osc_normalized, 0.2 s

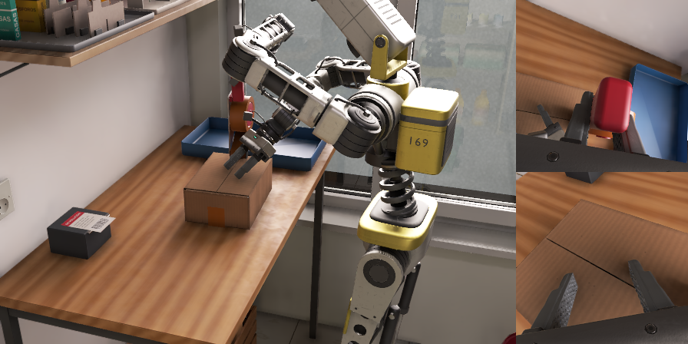R 445 48 119, 47 63 -61, 80 -60 0, 60. L 489 -54 351, 66 0 -75, 19 -97 17, 22. Base. Camera -323 1486 873, 39 -82 -42, -90 -43 0

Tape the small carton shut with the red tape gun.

[0.000, 0.000, 0.000, 0.000, 0.000, 0.000, -0.09, -0.015, 0.057, 0.000, -0.012, -0.004, -0.001, 1.00, 0.000, 0.000, 0.000]
